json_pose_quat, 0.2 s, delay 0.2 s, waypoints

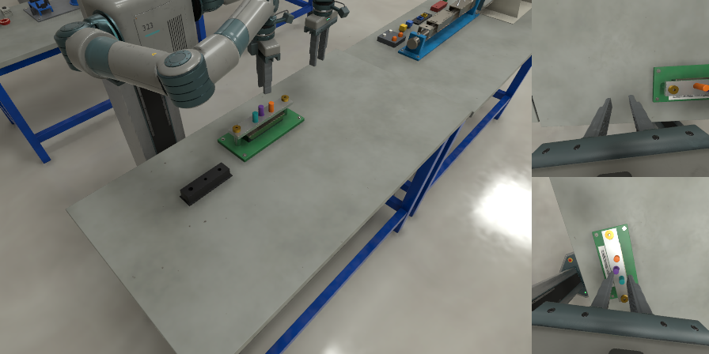R 441 107 193, 1 1 -100, 89 -46 1, 30. L 461 381 168, 0 0 -100, -2 -100 0, 40. Base. Camera 1040 -630 843, -41 51 -75, 78 63 0
{"right": {"position": [0.441, 0.107, 0.193], "rotation": [0.001, -0.853, -0.522, -0.006], "gripper": 0.030}, "left": {"position": [0.461, 0.381, 0.168], "rotation": [0.002, -1.000, 0.009, 0.001], "gripper": 0.040}, "base": [0.000, 0.000, 0.000]}

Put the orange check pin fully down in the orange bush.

{"right": {"position": [0.442, 0.092, 0.204], "rotation": [0.001, -0.853, -0.521, 0.000]}, "left": {"rotation": [0.001, -1.000, 0.018, 0.000]}}
